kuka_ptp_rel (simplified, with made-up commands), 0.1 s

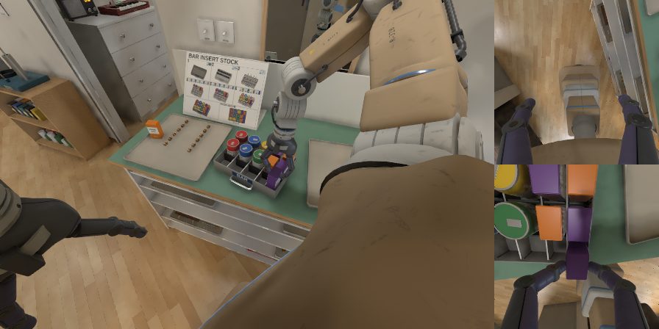R joints -36 122 -2 119 -37 10 -56, 266 -442 107, -3 14 -99, -99 -14 1, 29, tips 0 -23 146, 0 23 146. L joints 123 -3 -87 102 -84 32 -73, 283 24 310, 0 0 -100, 0 -100 0, 126, tips 0 75 146, 0 -74 147. Torso joints 502. Base. Head -50 48. Camera 71 -64 610, 43 -51 -75, -77 -64 0

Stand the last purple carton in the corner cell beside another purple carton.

R: PTP_REL {A1 -0.93, A2 -0.12, A3 0.27, A4 -0.37, A5 0.38, A6 -0.30, A7 -0.21}
R: GRIP(14.3)
